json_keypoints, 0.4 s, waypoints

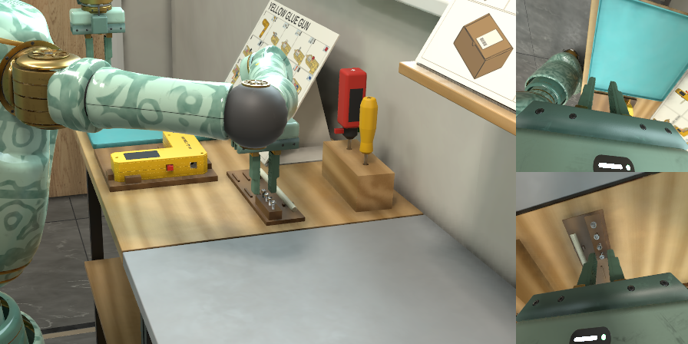R 496 -272 46, 0 0 -100, -95 32 0, 20. L 443 259 160, 0 0 -100, 94 -33 0, 25. Base. Camera -347 -1388 616, 56 75 -36, 81 -59 2
{"right": {"points": [496.1, -271.6, 165.5, 514.9, -278.3, 45.5, 476.8, -265.5, 45.6]}, "left": {"points": [442.5, 258.8, 280.5, 463.8, 251.4, 160.5, 421.6, 266.0, 160.4]}, "base": [0.0, 0.0, 0.000]}

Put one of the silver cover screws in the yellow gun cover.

{"right": {"points": [495.9, -271.3, 165.0, 508.5, -275.9, 45.0, 482.7, -267.3, 45.1]}, "left": {"points": [442.5, 258.9, 280.4, 463.8, 251.5, 160.5, 421.7, 266.2, 160.4]}}
